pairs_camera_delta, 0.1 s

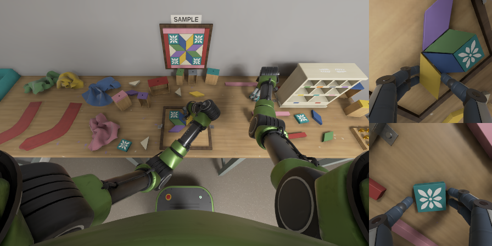R 478 -188 945, 0 50 87, -66 66 -37, 69, tips 0 -44 145, 12 42 146, -12 42 146. L 29 -30 842, -16 34 93, -68 -72 15, 37, tips 0 27 145, 12 -27 147, -12 -27 146. Base. Head 0 60. Camera 747, 0 -50 -87

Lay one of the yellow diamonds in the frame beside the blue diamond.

R: position x=+0 y=+1 z=+2 grip=+1 thumb thumb_x=+0 thumb_y=+0 thumb_z=+0 index index_x=+0 index_y=+0 index_z=+0 middle middle_x=+0 middle_y=+0 middle_z=+0 | L: position x=+0 y=+0 z=+0 grip=-14 thumb thumb_x=+0 thumb_y=-9 thumb_z=-2 index index_x=+0 index_y=+9 index_z=-2 middle middle_x=+0 middle_y=+7 middle_z=-2 | base forward=+0 left=+0 turn_left=+0.0 | head pan=+0.2 tilt=+0.0
